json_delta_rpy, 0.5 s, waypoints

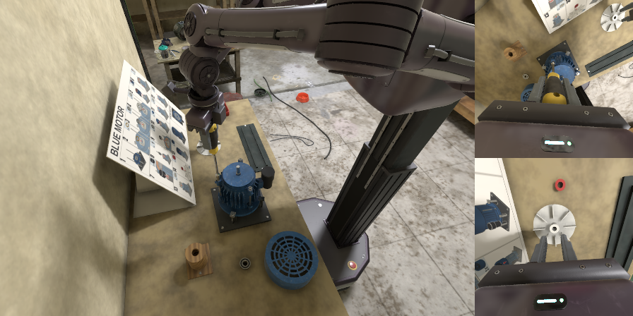R 537 -334 84, 0 0 -100, -100 0 0, 26. L 541 -6 359, 0 -1 -100, -58 -82 1, 33. Base. Camera 570 475 821, -13 -65 -75, -97 23 -3

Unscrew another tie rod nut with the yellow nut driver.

{"right": {"position": {"x": 0.2, "y": -0.8, "z": 0.1}, "rotation": {"roll": -0.1, "pitch": -0.1, "yaw": 0.4}}, "left": {"position": {"x": 0.0, "y": 2.7, "z": 0.5}, "rotation": {"roll": 0.0, "pitch": -0.1, "yaw": 36.4}, "grip": 0.00}, "base": {"forward": 0.0, "left": -0.1, "turn_left": 0.0}}
